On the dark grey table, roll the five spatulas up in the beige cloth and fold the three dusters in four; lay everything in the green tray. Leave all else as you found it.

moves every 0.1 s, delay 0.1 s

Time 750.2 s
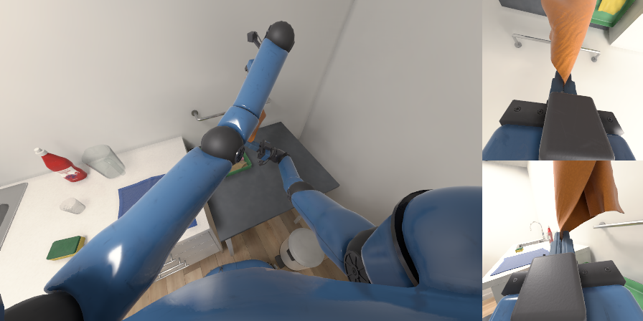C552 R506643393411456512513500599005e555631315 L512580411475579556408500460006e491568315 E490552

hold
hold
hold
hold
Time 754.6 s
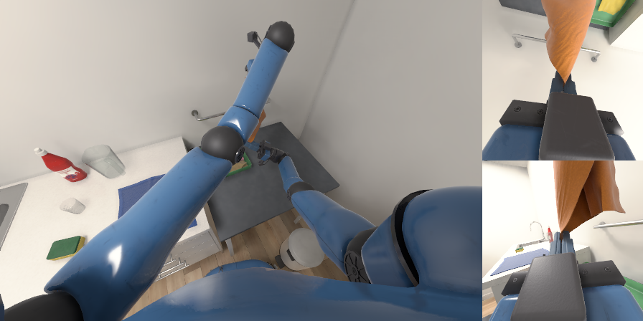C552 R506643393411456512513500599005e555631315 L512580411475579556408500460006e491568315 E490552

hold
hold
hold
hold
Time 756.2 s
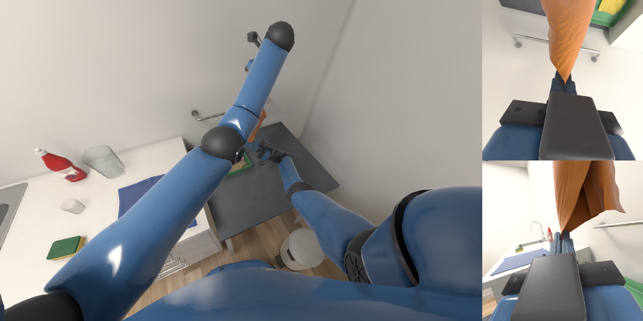C552 R506643393411456512513500599005e555631315 L512580411475579556408500460006e491568315 E490552

hold
hold
hold
hold
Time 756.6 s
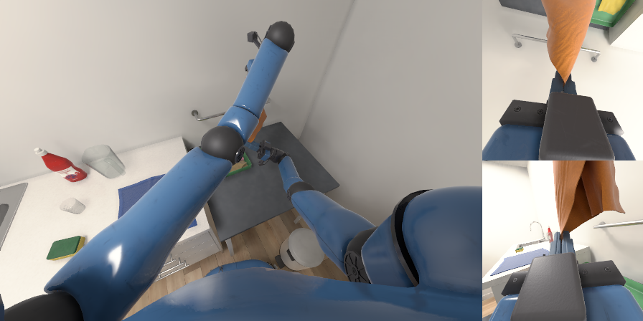C552 R506643393411456512513500599005e555631315 L512580411475579556408500460006e491568315 E490552

hold
hold
hold
hold
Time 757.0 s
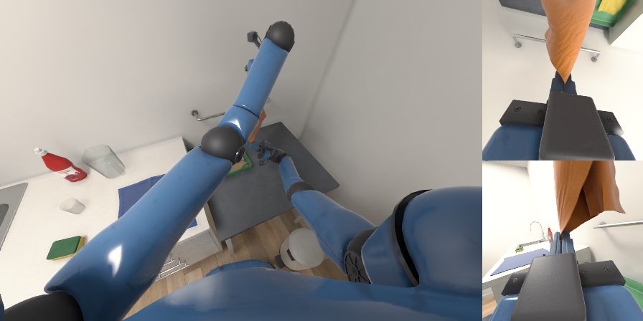C552 R506643393411456512513500599005e555631315 L512580411475579556408500460006e491568315 E490552

hold
hold
hold
hold
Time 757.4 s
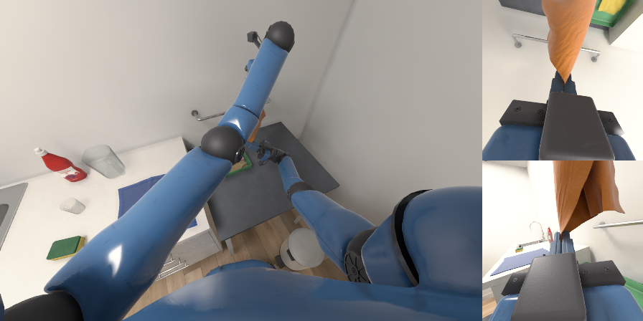C552 R506643393411456512513500599005e555631315 L512580411475579556408500460006e491568315 E490552

hold
hold
hold
hold
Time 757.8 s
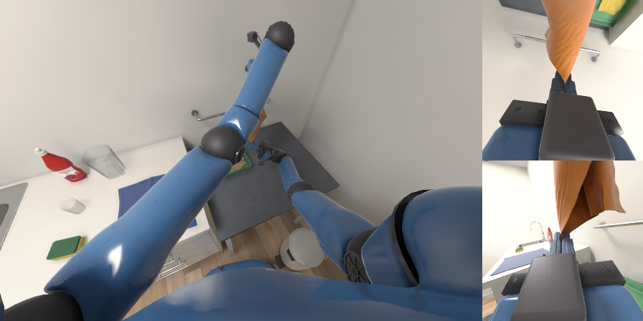C552 R506643393411456512514500599005e555631315 L512580411475579556408500460006e491568315 E490552

hold
hold
hold
hold
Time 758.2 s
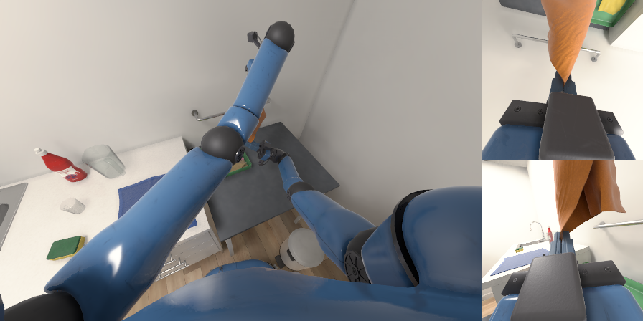C552 R506643393411456512513500599005e555631315 L512580411475579556408500460006e491568315 E490552

hold
hold
hold
hold
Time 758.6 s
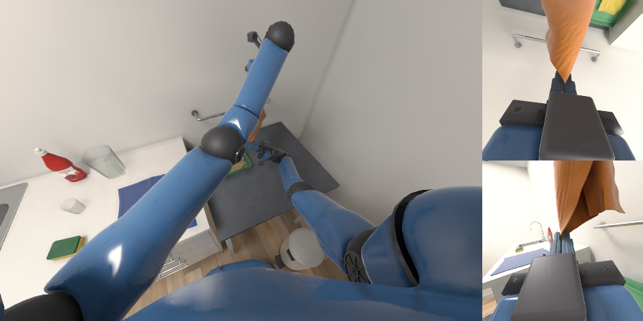C552 R506643393411456512513500599005e555631315 L512580411475579556408500460006e491568315 E490552

hold
hold
hold
hold
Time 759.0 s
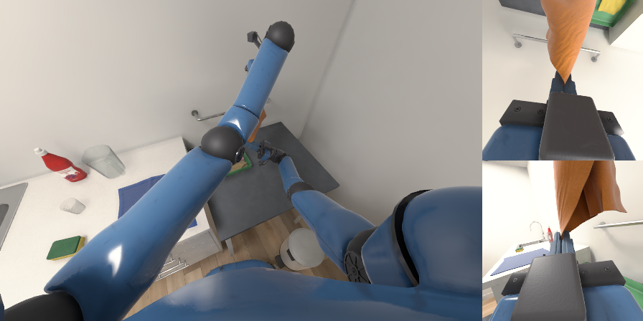C552 R506643393411456512513500599005e555631315 L512580411475579556408500460006e491568315 E490552

hold
hold
hold
hold
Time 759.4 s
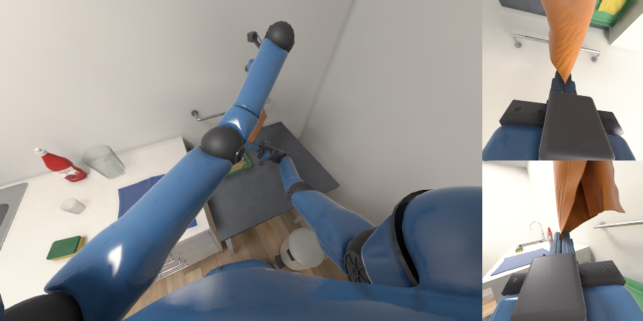C552 R506643393411456512513500599005e555631315 L512580411475579556408500460006e491568315 E490552

hold
hold
hold
hold
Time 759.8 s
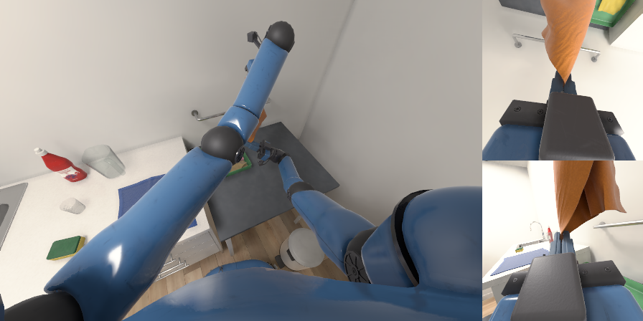C552 R506643393411456512513500599005e555631315 L512580411475579556408500460006e491568315 E490552

hold
hold
hold
hold
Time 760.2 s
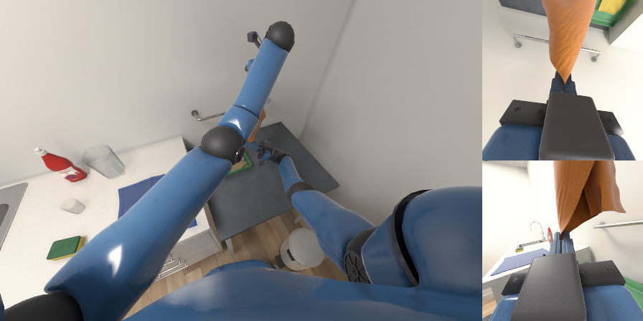C552 R506643393411456512513500599005e555631315 L512580411475579556408500460006e491568315 E490552

hold
hold
hold
hold
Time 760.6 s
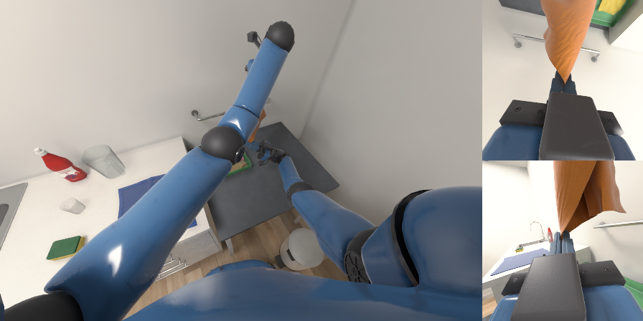C552 R506643393411456512513500599005e555631315 L512580411475579556408500460006e491568315 E490552

hold
hold
hold
hold
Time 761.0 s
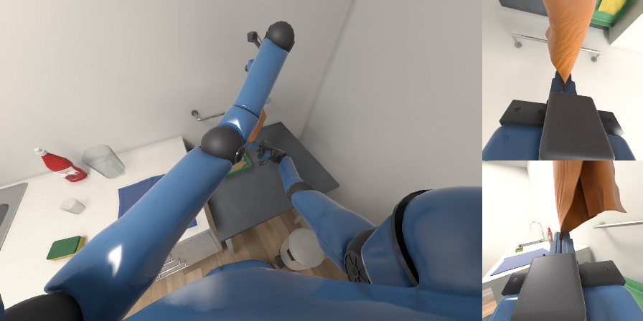C552 R506643393411456512513500599005e555631315 L512580411475579556408500460006e491568315 E490552

hold
hold
hold
hold
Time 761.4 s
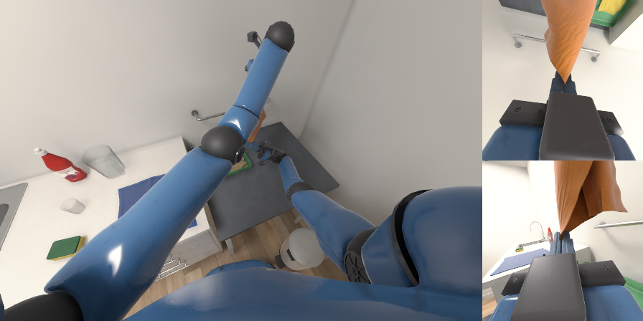C552 R506643393411456512513500599005e555631315 L512580411475579556408500460006e491568315 E490552

hold
hold
hold
hold
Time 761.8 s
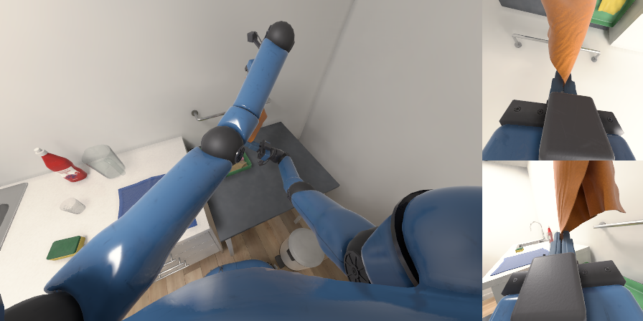C552 R506643393411456512513500599005e555631315 L512580411475579556408500460006e491568315 E490552

hold
hold
hold
hold
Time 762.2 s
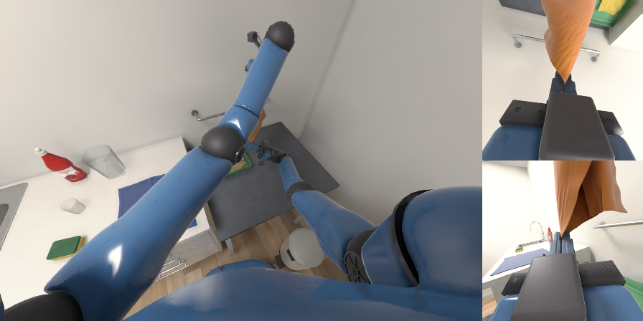C552 R506643393411456512513500599005e555631315 L512580411475579556408500460006e491568315 E490552

hold
hold
hold
hold
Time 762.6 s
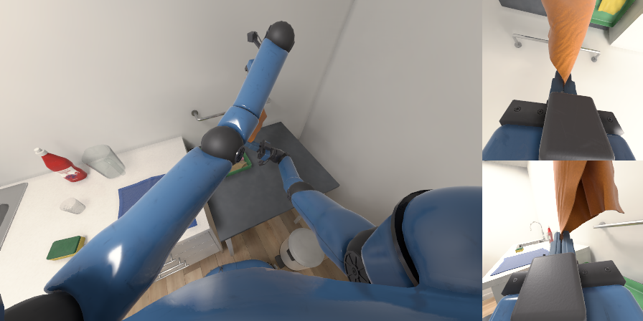C552 R506643393411456512513500599005e555631315 L512580411475579556408500460006e491568315 E490552

hold
hold
hold
hold
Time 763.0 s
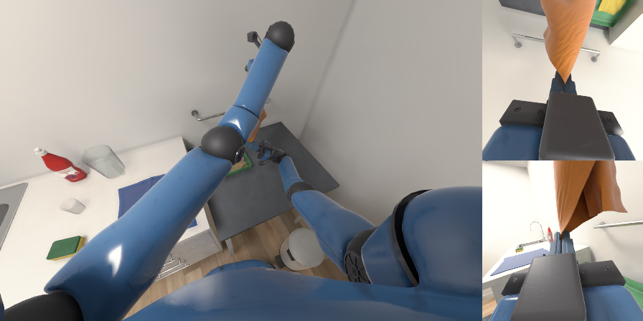C552 R506643393411456512513500599005e555631315 L512580411475579556408500460006e491568315 E490552

hold
hold
hold
hold
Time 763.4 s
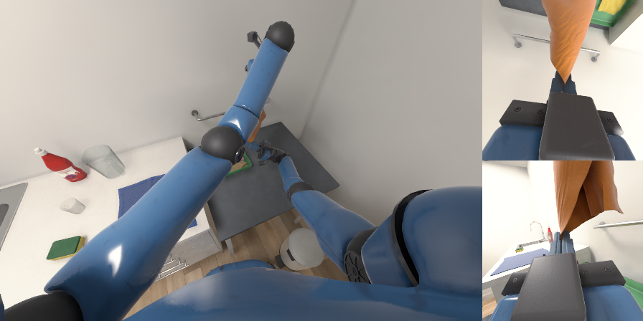C552 R506643393411456512513500599005e555631315 L512580411475579556408500460006e491568315 E490552

hold
hold
hold
hold
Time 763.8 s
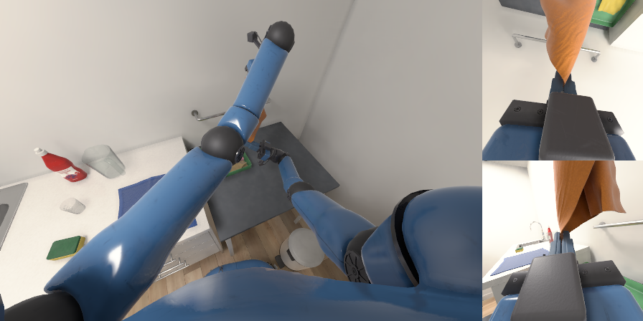C552 R506643393411456512513500599005e555631315 L512580411475579556408500460006e491568315 E490552

hold
hold
hold
hold
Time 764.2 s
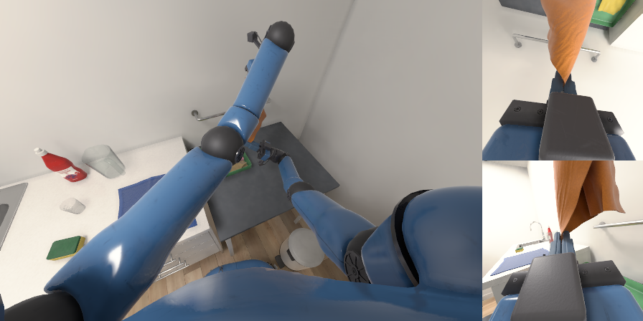C552 R506643393411456512513500599005e555631315 L512580411475579556408500460006e491568315 E490552

hold
hold
hold
hold
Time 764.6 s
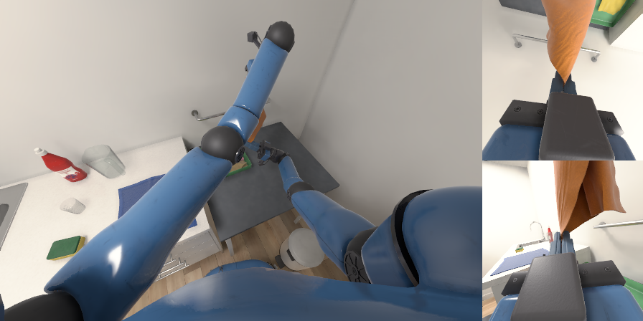C552 R506643393411456512513500599005e555631315 L512580411475579556408500460006e491568315 E490552

hold
hold
hold
hold
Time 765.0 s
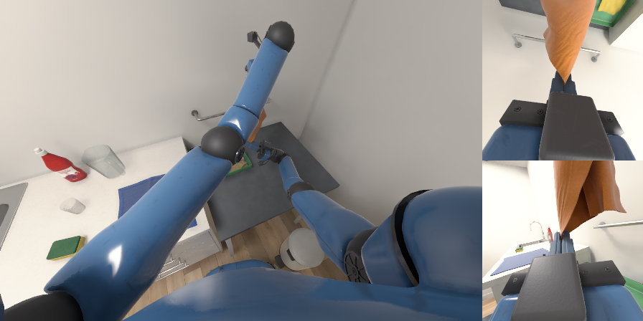C552 R506643393411456512513500599005e555631315 L512580411475579556408500460006e491568315 E490552

hold
hold
R501498500501500498500 L496502499501499498500
R502497501502501495500 L491504497503498496500
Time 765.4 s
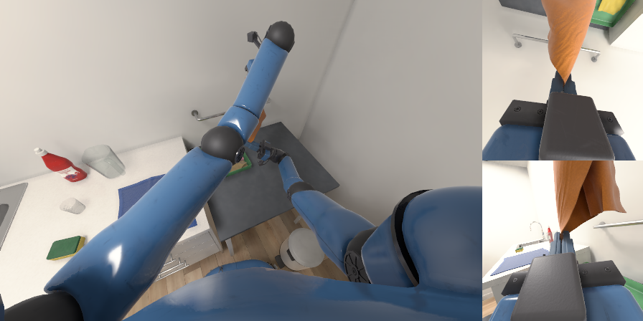C552 R506643393411456512513500599005e555631315 L512580411476579556409501460006e491568315 E490552

R502496501503501493500 L485507494504497493500
R503494501504501492500 L481509492505496491500
R504494501504501491500 L479511492505496491500
R504494501504502491500 L479511492505496491500
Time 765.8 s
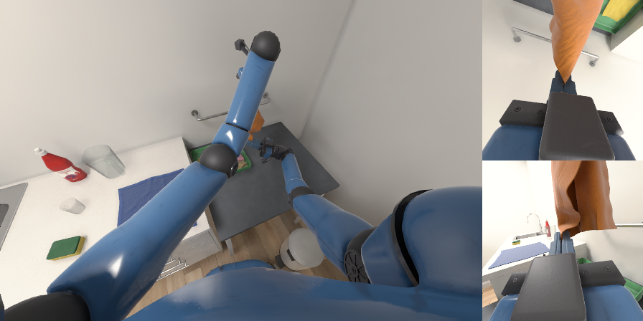C552 R508641393407466511514494599005e556634312 L505584408482578560411514456006e487583315 E490552

R504494501504502492500 L480510492506496491500
R505494501504501492500 L480510492506496490500
R505493502504501491500 L480510492505495490500
R504493502504501491500 L479510492505495491500
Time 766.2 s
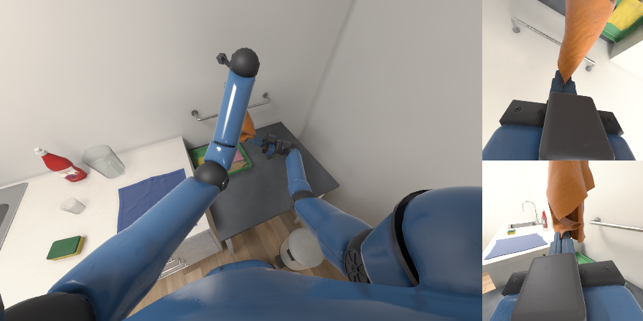C552 R510639394403478512515486598005e558636309 L496589405489574566418531452006e480599313 E490552

R504494501504501491500 L479510492505496491500
R505494501504502491500 L480510493505496490500
R504491503504502490500 L485511494504496490500
R503488504505502488500 L490513494503496490500
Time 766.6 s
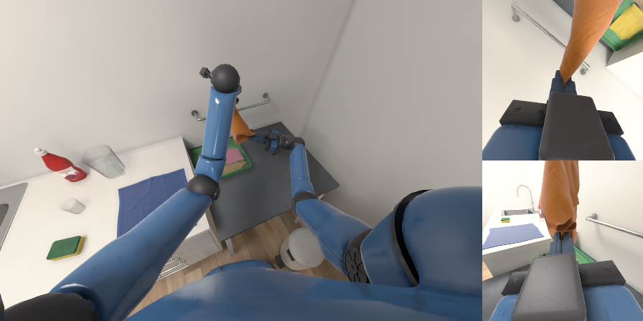C552 R512636395401491513515478596005e559637308 L487594401495570571427546450006e473610309 E490552

R502486505506502487500 L493514495503497489500
R502486505506502487500 L494514495503497489500
R502486505506502486500 L493514495502497489500
R502485505506502486500 L493514495502497489500
